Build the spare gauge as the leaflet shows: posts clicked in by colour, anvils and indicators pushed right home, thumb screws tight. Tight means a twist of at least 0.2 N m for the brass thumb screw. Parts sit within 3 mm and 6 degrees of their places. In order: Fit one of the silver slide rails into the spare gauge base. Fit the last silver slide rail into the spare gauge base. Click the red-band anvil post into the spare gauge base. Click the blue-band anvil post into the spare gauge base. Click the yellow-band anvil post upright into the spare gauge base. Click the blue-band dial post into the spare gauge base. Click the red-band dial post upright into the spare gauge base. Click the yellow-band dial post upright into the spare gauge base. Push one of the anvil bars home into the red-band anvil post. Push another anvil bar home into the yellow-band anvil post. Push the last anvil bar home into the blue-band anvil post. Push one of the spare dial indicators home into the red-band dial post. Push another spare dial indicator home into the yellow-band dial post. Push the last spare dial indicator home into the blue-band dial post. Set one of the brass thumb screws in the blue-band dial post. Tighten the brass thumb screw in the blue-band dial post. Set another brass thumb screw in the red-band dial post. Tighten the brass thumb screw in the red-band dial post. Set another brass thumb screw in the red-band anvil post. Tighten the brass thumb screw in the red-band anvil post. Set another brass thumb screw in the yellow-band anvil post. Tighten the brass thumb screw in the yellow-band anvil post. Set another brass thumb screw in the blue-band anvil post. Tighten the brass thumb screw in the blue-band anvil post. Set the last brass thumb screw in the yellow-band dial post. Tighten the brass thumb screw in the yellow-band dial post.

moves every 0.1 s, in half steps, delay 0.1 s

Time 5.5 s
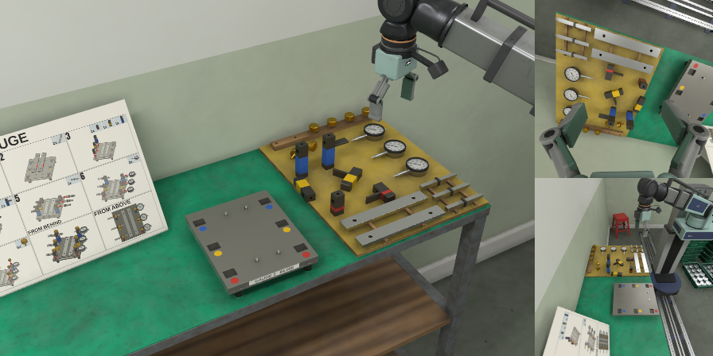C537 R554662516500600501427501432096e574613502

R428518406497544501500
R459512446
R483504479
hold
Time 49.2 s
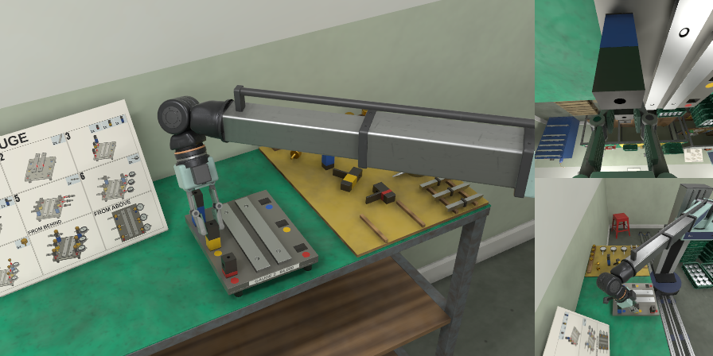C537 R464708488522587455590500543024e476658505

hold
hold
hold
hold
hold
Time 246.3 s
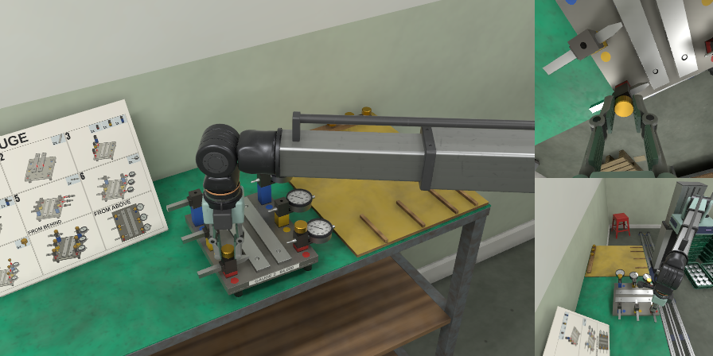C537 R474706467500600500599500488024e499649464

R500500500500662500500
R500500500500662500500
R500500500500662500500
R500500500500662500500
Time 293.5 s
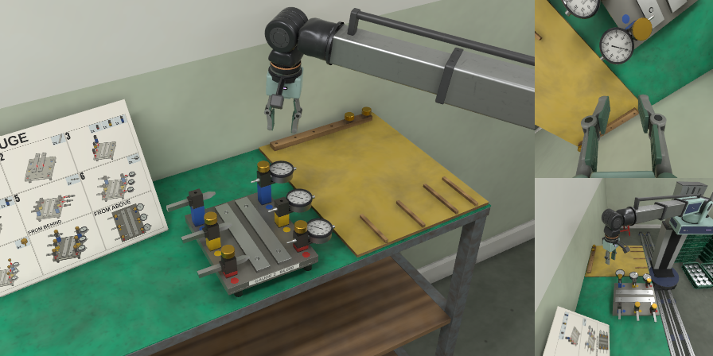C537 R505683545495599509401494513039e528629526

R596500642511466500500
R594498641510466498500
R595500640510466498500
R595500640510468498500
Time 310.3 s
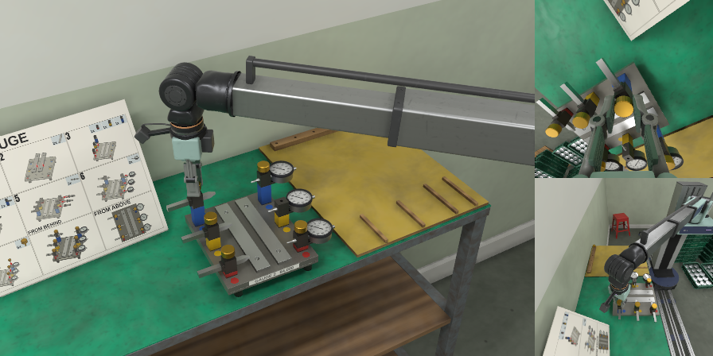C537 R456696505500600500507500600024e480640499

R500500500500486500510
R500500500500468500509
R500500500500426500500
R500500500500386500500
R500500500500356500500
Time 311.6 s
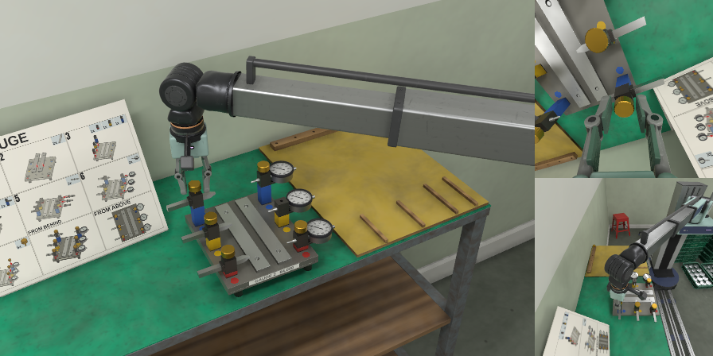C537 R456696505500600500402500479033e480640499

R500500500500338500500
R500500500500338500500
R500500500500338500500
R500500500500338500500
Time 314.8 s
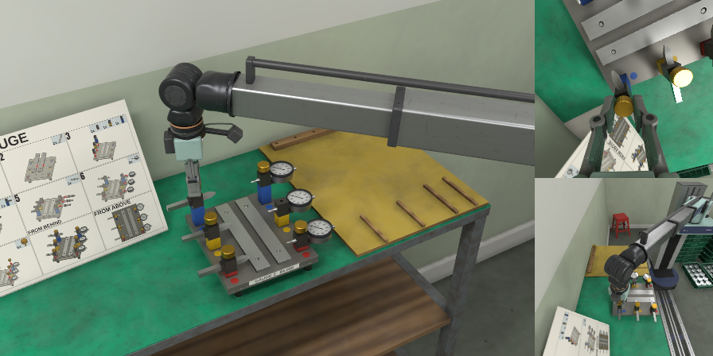C537 R456696505500600500497500400024e480640499

R500500500500662500500
R501500498500662500500
R501500498500662500500
R501500498500662500500
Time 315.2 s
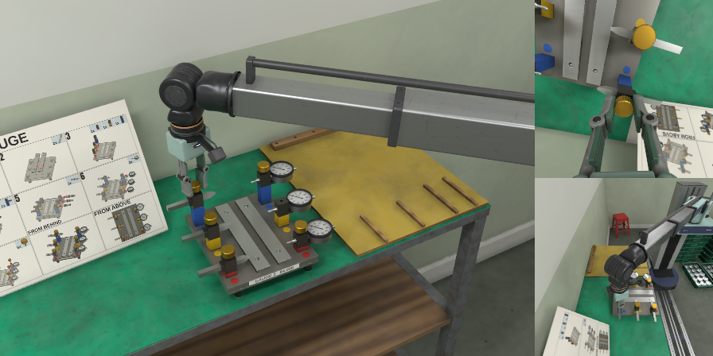C537 R456696505500600500420500440024e480640499

R501500498500662500500
R500500500500662500500
R500500500500662500500
R500500500500662500500
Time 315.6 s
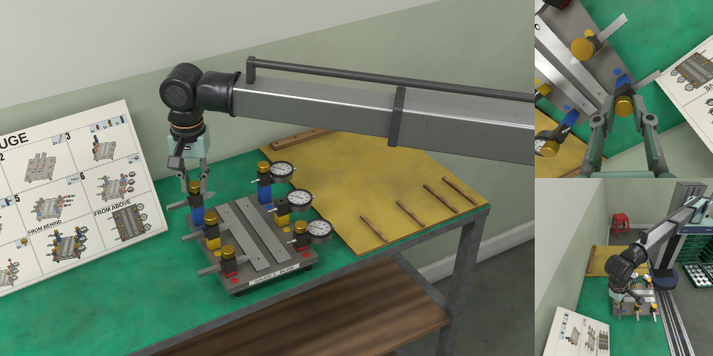C537 R456696505500600500403500525024e480640499

R500500500500662500500
R500500500500664500500
R500500500500654500500
R500500500500614500500
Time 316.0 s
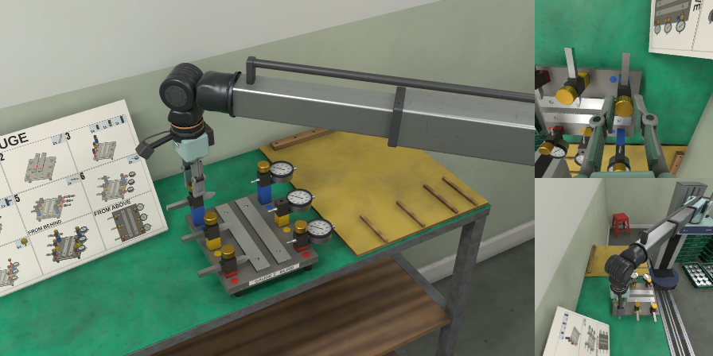C537 R456696505500600500459500591024e480640499

hold
hold
hold
R500500500500502500500
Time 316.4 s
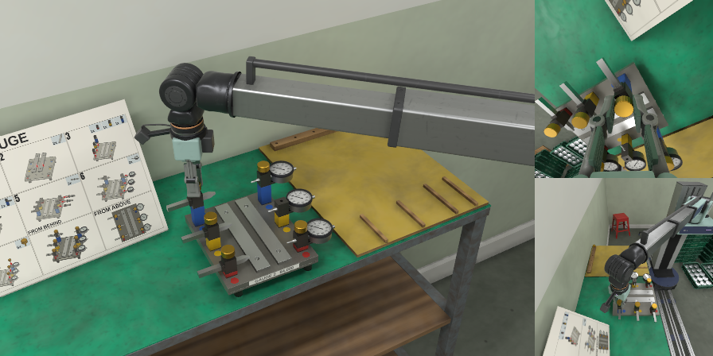C537 R456696505500600500507500600024e480640499

hold
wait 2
R500500500500486500510
R500500500500466500509
R500500500500426500500
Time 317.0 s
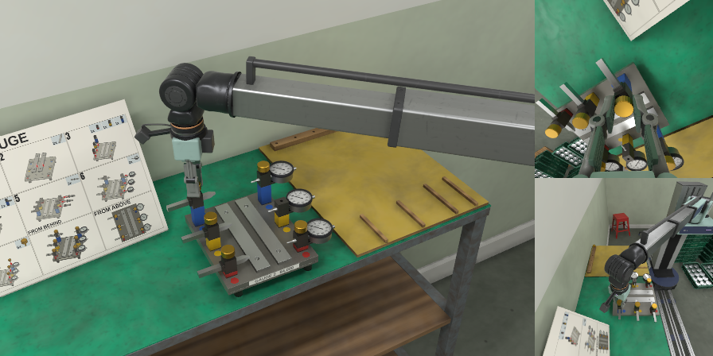C537 R456696505500600500507500600024e480640499

R500500500500386500500
R500500500500358500500
R500500500500344500500
R500500500500340500500
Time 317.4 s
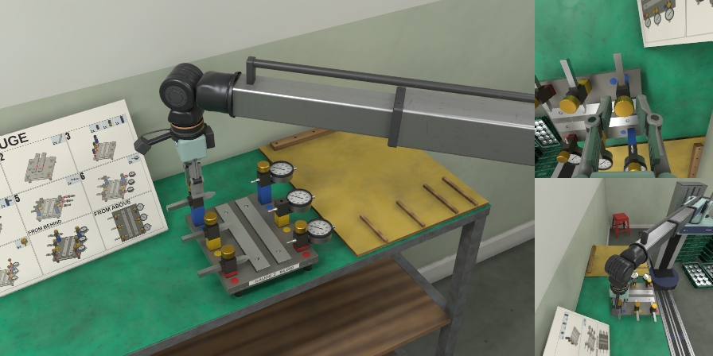C537 R456696505500600500457500590033e480640499

R500500500500338500500
R500500500500338500500
R500500500500338500500
R500500500500338500500
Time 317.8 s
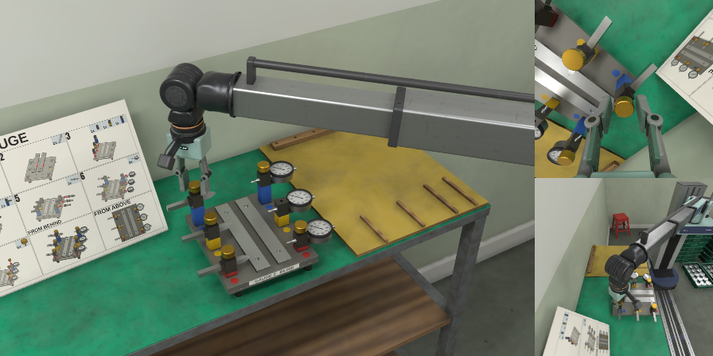C537 R456696505500600500403500523033e480640499

R500500500500338500500
R500500500500338500500
R500500500500338500500
R500500500500338500500
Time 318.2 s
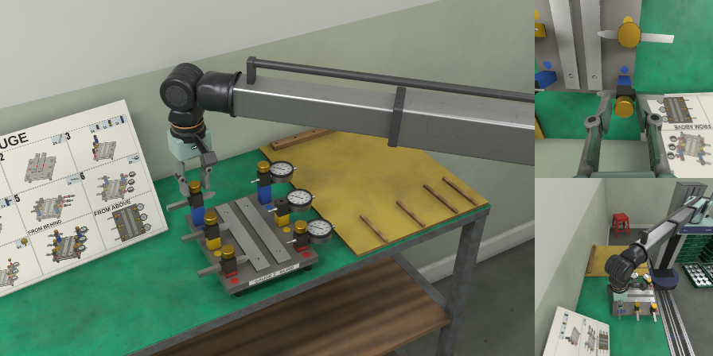C537 R456696505500600500421500439033e481640499

R500500500500338500500
R500500500500338500500
R500500500500338500500
R500500500500338500500
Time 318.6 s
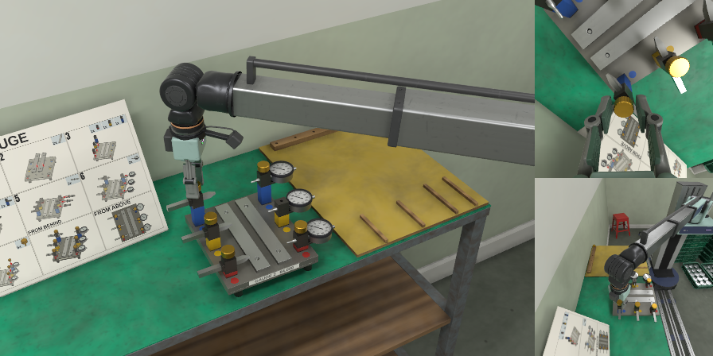C537 R456696505500600500498500400033e480640499

R500500500502338501500
R500500500502338501500
R500500500502338501500
R500500500500338500500
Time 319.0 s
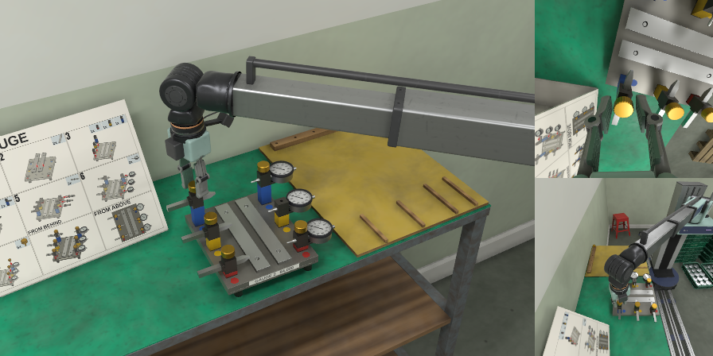C537 R456696505500600500577500436033e480640499

R500500500500338500500
R500500500500338500500
R500500500500338500500
R500500500500338500500
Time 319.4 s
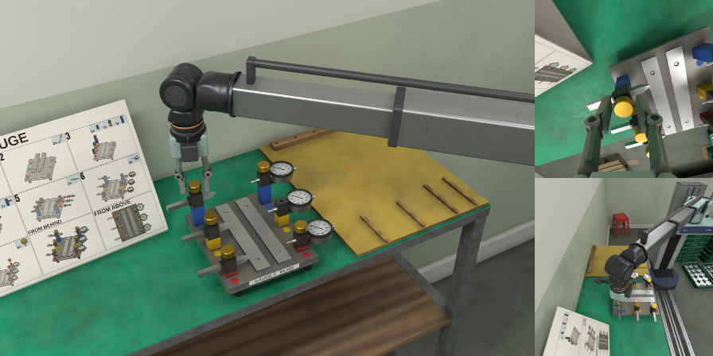C537 R456696505500600500598500520033e480640499

R500500500500350500466
hold
R500500500500468500500
R500500500500548500500
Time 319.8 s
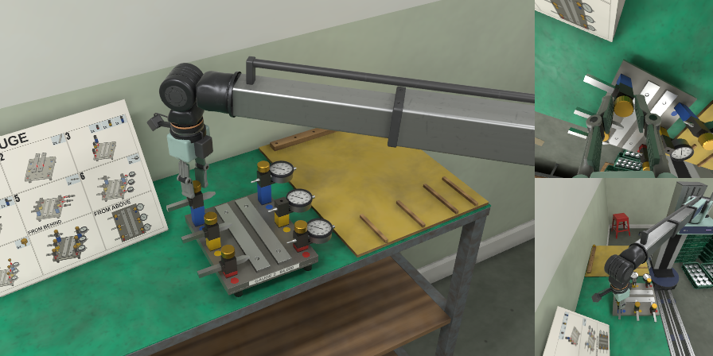C537 R456696505500600500552500585025e480640499

R500500500500606500500
R500500500500642500500
R500500500500656500500
R500500500500660500500
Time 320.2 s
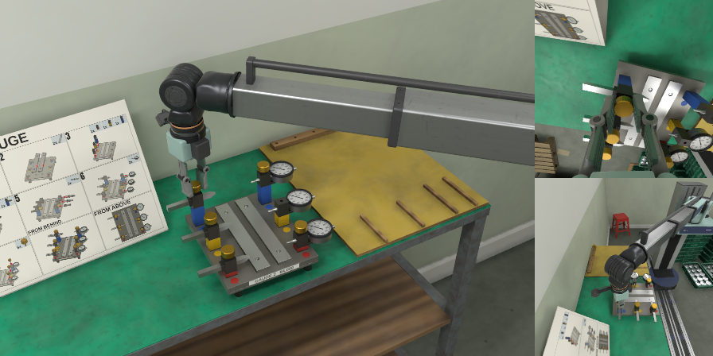C537 R456696505500600500581500558024e480640499

R500500500500662500500
R500500500500662500500
R500500500500662500500
R500500500500662500500
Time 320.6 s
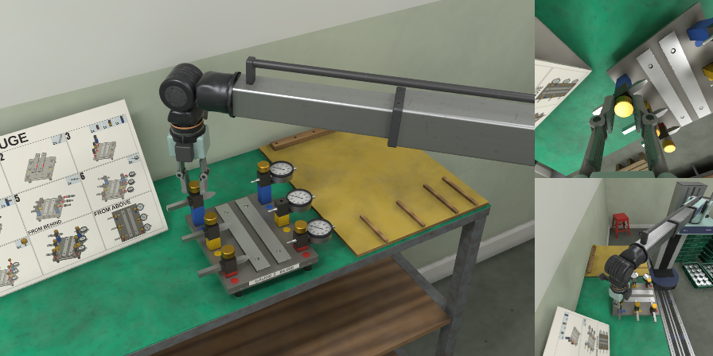C537 R456696505500600500597500474024e480640499

R500500500500662500500
R500500500500662500500
R500500500500662500500
R500500500500662500500
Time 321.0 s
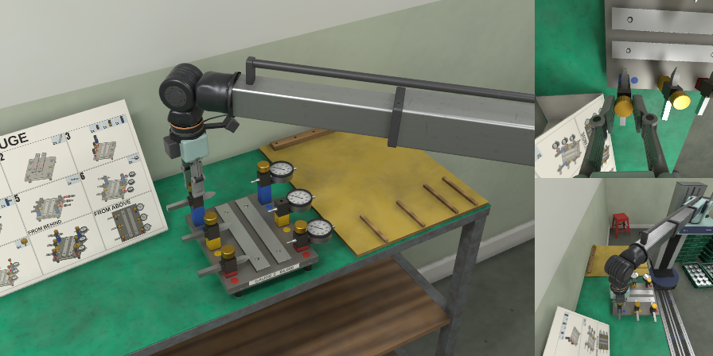C537 R456696505500600500540500408024e480640499

R500500500500662500500
R500500500500662500500
R500500500500662500500
R501500498500662500500
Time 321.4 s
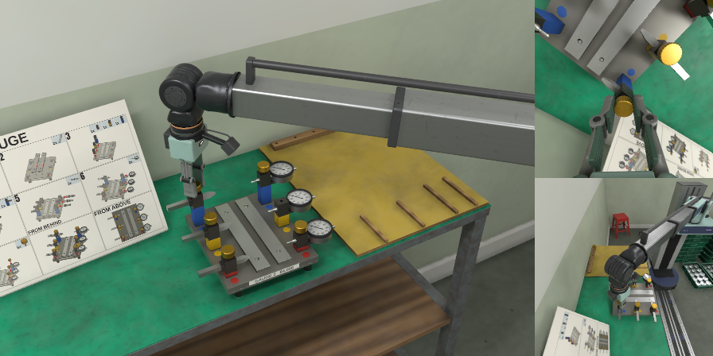C537 R456696505500600500454500411024e480640499

R501500498500662500500
R501500498500662500500
R501500498500662500500
R500500500500662500500
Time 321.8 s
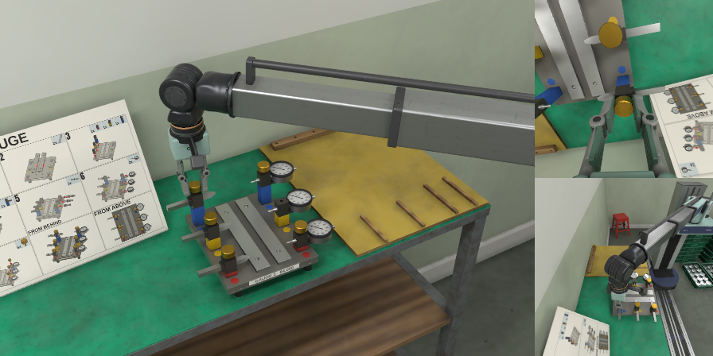C537 R456696505500600500402500480024e480640499

R500500500500662500500
R500500500500664500500
R500500500500664500500
R500500500500662500500
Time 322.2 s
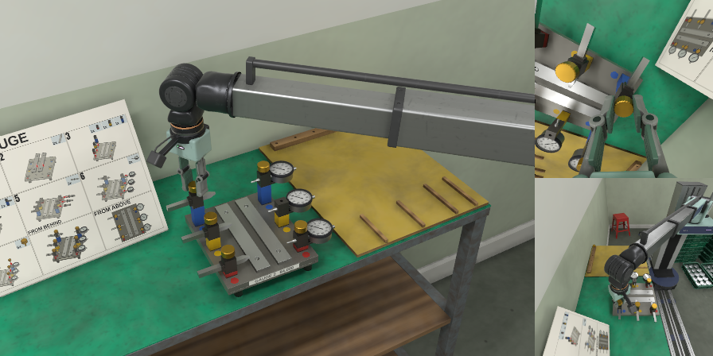C537 R456696505500600500423500564024e480640499

R500500500500654500500
R500500500500612500500
R500500500500564500500
hold
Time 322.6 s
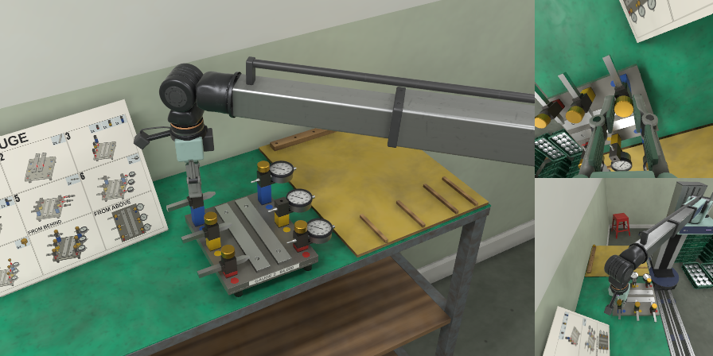C537 R456696505500600500497500600024e480640499

hold
hold
hold
R500500500500486500510
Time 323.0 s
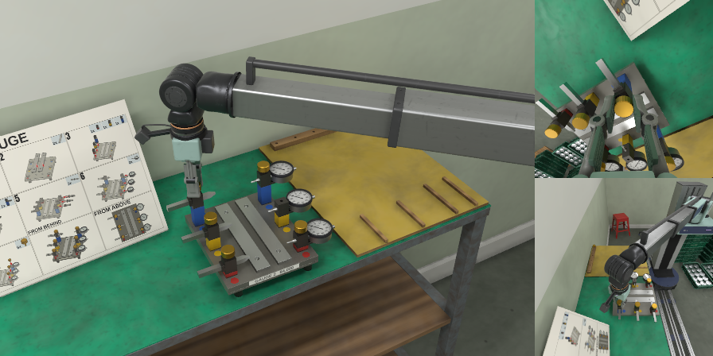C537 R456696505500600500507500600024e480640499

R500500500500468500509
R500500500500426500500
R500500500500386500500
R500500500500356500500
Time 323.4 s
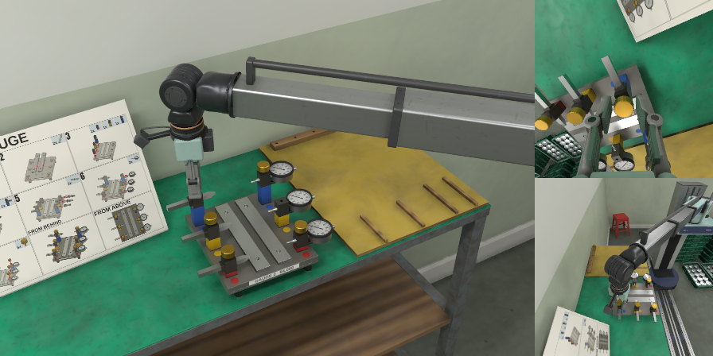C537 R456696505500600500485500599033e480640499

R500500500500344500500
R500500500500340500500
R500500500500338500500
R500500500500338500500
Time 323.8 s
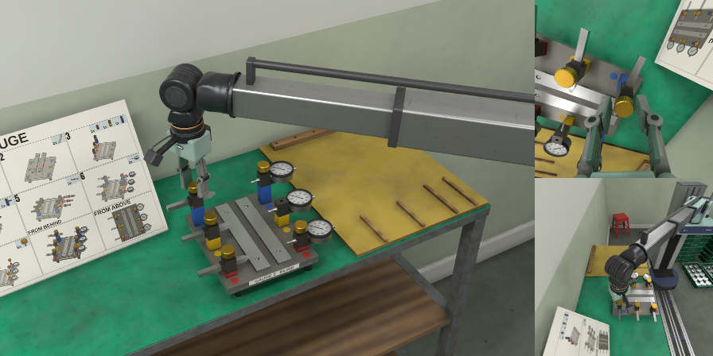C537 R456696505500600500416500554033e480640499

R500500500500338500500
R500500500500338500500
R500500500500338500500
R500500500500338500500
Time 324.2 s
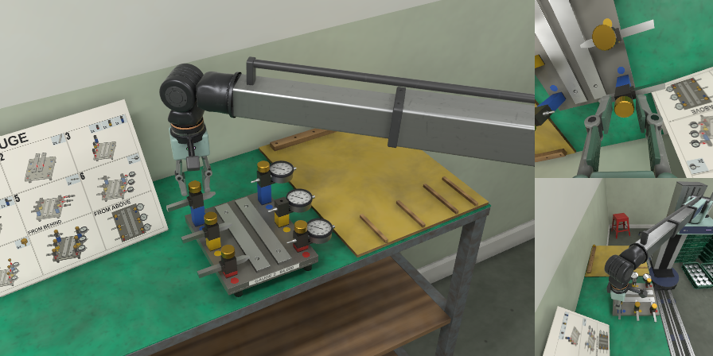C537 R456696505500600500405500468033e480640499

R500500500500338500500
R500500500500338500500
R500500500500338500500
R500500500500338500500
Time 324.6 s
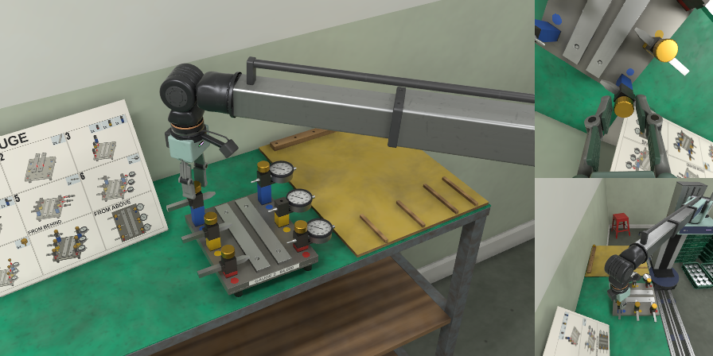C537 R456696505500600500466500406033e480640499

R500500500500338500500
R500500500500338500500
R500500500500338500500
R500500500500338500500
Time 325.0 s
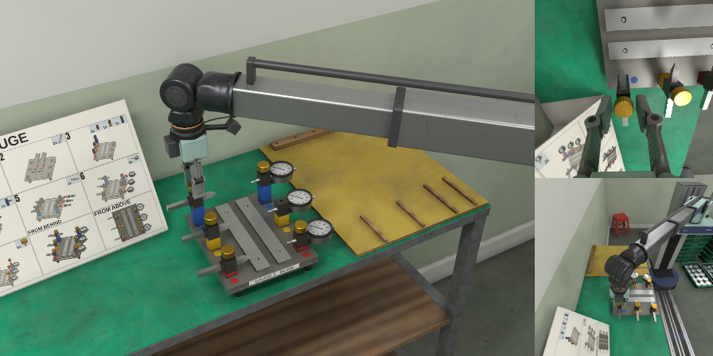C537 R456696505500600500552500415033e480640499

R500500500500340500500
R500500500502340501500
R500500500502338501500
R500500500500338500500
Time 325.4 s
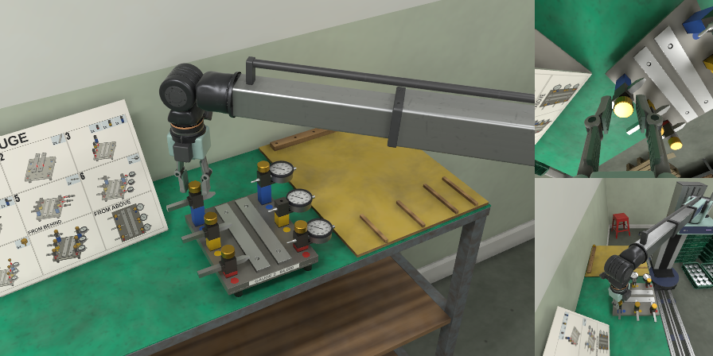C537 R456696505500600500599500486033e480640499

R500500500500338500500
R500500500500338500500
R500500500500348500467
R500500500500400500500
